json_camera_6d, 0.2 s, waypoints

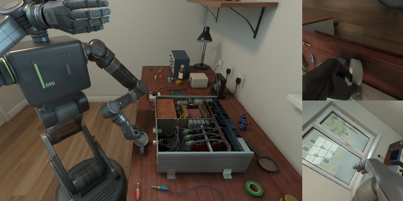R -139 -253 436, 88 -33 34, 47 49 -74, 96, tips 15 -12 123, 21 106 124, 4 106 125, -13 107 122, -28 104 102. L -51 168 876, 77 11 63, -1 -98 18, 0, tips 15 -41 124, 16 -53 125, 6 -45 63, -10 -43 56, -22 -42 51. Camera 684, -1 -84 -54
{"right": {"position": [-0.139, -0.253, 0.436], "rotation": [-0.074, -0.807, -0.586, 0.466, 0.492, -0.736], "gripper": 0.096, "thumb": [0.015, -0.012, 0.123], "index": [0.021, 0.106, 0.124], "middle": [0.004, 0.106, 0.125], "ring": [-0.013, 0.107, 0.122], "little": [-0.028, 0.104, 0.102]}, "left": {"position": [-0.051, 0.168, 0.876], "rotation": [-0.635, 0.141, 0.760, -0.005, -0.984, 0.178], "gripper": 0.000, "thumb": [0.015, -0.041, 0.124], "index": [0.016, -0.053, 0.125], "middle": [0.006, -0.045, 0.063], "ring": [-0.010, -0.043, 0.056], "little": [-0.022, -0.042, 0.051]}}

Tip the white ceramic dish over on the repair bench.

{"right": {"position": [-0.139, -0.253, 0.437], "rotation": [-0.073, -0.807, -0.586, 0.466, 0.492, -0.736], "gripper": 0.096, "thumb": [0.015, -0.012, 0.123], "index": [0.021, 0.106, 0.124], "middle": [0.004, 0.106, 0.125], "ring": [-0.013, 0.107, 0.122], "little": [-0.028, 0.104, 0.102]}, "left": {"position": [-0.051, 0.170, 0.872], "rotation": [-0.650, 0.129, 0.749, -0.010, -0.987, 0.161], "gripper": 0.000, "thumb": [0.019, -0.057, 0.118], "index": [0.019, -0.039, 0.119], "middle": [0.006, -0.045, 0.063], "ring": [-0.010, -0.043, 0.056], "little": [-0.022, -0.042, 0.050]}}
